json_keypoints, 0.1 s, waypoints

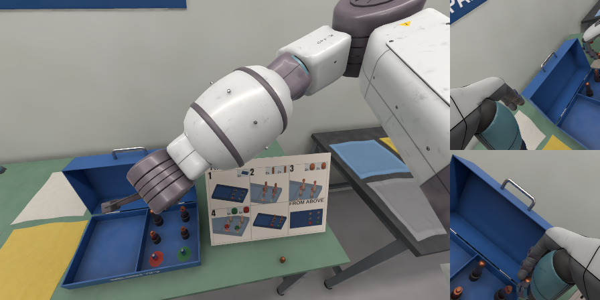R 514 88 197, 2 -2 -100, 99 11 2, 7, tips 21 43 152, 30 66 153, 5 74 154. L 487 497 357, 1 1 -100, -90 44 -1, 119, tips 22 14 152, 30 -130 154, 6 -130 154. Base. Head -10 42. Camera 199 -14 648, 73 -13 -67, -17 -98 0
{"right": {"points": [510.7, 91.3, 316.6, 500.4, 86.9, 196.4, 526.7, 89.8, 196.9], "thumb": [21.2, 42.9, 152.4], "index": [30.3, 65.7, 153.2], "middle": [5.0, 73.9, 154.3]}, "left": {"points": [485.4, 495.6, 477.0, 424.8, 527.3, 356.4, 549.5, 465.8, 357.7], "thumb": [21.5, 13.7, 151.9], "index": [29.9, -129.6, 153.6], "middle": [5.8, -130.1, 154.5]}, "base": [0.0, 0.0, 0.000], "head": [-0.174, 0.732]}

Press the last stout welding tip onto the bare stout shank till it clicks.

{"right": {"points": [528.8, 91.2, 248.6, 522.0, 88.1, 128.4, 541.9, 90.2, 128.9], "thumb": [20.2, 52.9, 149.4], "index": [30.0, 63.4, 152.3], "middle": [6.0, 64.9, 150.3]}, "left": {"points": [485.2, 494.6, 477.0, 424.3, 525.8, 356.4, 549.7, 466.0, 357.6]}, "base": [0.0, -0.1, 0.000], "head": [-0.162, 0.729]}
